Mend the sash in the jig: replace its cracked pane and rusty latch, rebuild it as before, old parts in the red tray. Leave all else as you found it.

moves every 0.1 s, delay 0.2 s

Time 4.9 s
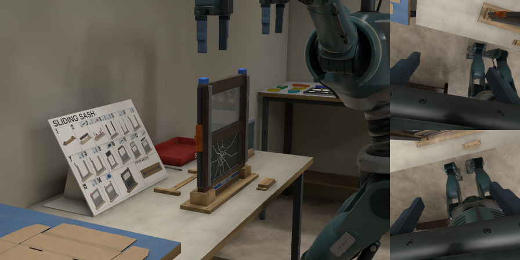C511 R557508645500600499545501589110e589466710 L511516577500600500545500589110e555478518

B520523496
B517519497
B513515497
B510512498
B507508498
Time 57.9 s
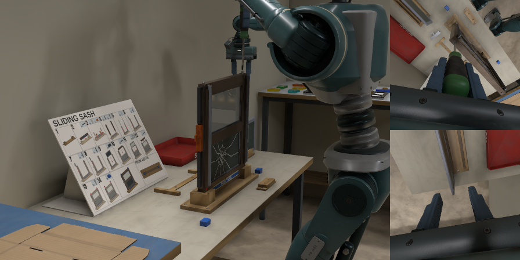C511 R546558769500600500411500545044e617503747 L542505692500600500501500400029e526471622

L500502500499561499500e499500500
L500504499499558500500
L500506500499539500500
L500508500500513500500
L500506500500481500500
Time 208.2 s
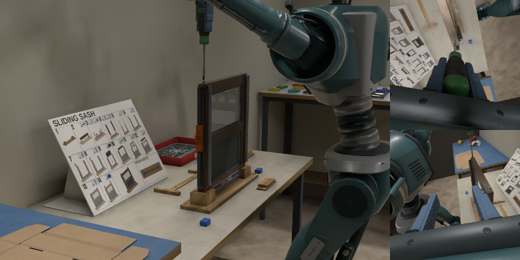C511 R575513710455521413411500546056e666524731 L508506627500600500541500409029e499475557

L500502501500561499500e500500499
L501502500500562499500e499502500
L501502500500558499500
L500502501501537499500
L500502501501515499500
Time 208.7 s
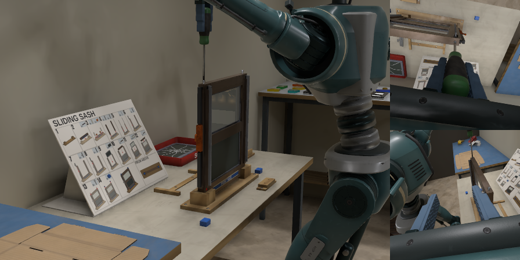C511 R575513710455521413411500546056e666524731 L508506627500600499438500422029e499474557

hold
hold
L500497501e504493498
L500492501500496500500e508486497
L500491500501476500500e512482495
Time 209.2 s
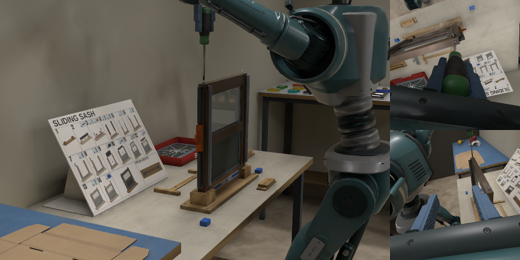C511 R575513710455521413411500546056e666524731 L508506627500600500416500446029e498477558

L500495499501454500500e512484493
L499498498500442500500e511485493
L499500499500440501500
L500500500500440501500e512486496
L500500500500440501500
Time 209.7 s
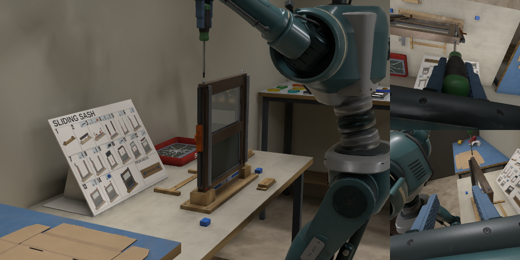C511 R575513710455521413411500546056e666524731 L507504627501600500457501410029e503469555

L500499499500439500500e514485496
L500499499500439500500
L500499499500440500500
L501500500500440501500
L500500500500439501500e515486499
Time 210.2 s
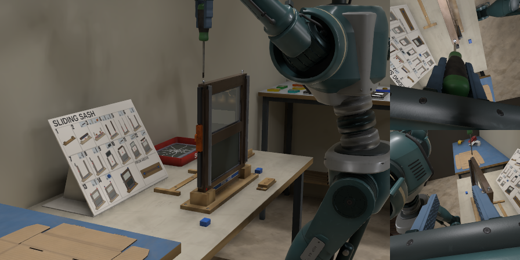C511 R575513710455521413411500546056e666524731 L507504627500600500560500420029e509462553

L501499500501439500500
L500499500501440500500e505495499
L500500500500440500500e499501500
L500501500500440500500e500500501
L500500501500440500500e501499500
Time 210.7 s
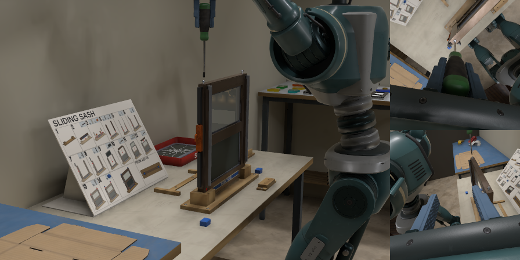C511 R575513710455521413411500546056e666524731 L508504627500600500599500517029e515456552

L501499500500439500500e500499500
L500500500500439500500e498501500
L500500500500439501500e500500500
L500500501500439501500e501500500
L500501501500440500500e500501500
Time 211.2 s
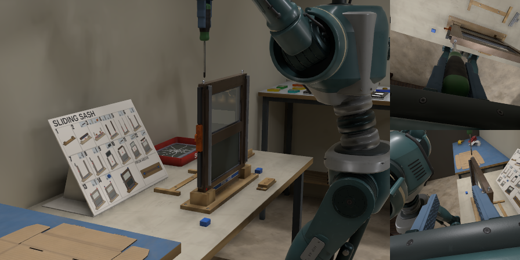C511 R575513710455521413411500546056e666524731 L508504627501600500530500595029e515456553

L500504500501444500500
L499507500500464500500
L500508500500490500500
L500506500500522500500e494505499
L500503500500546500500e489510499
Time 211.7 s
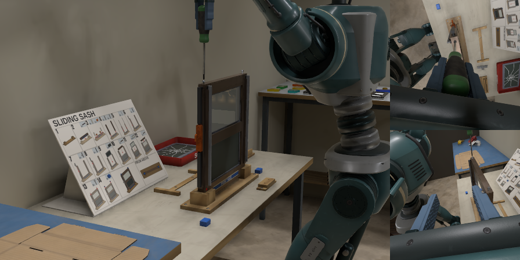C511 R575513710455521413411500546056e666524731 L508506627500600500440500580029e516456553

L500503500500558499500
L500503500500561499500
L500503500500562499500e485516501
L501503500499562499500
L501503500499562499500
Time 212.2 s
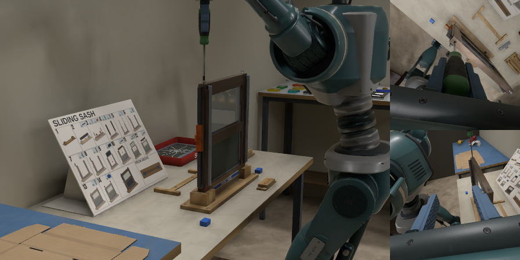C511 R575513710455521413411500546056e666524731 L508507627500600500509500600029e510461553

L500503499500562499500e487516502
L499503499500561499500
L500503499499562499500
L500503500499562499500e489514505
L500503500499562499500
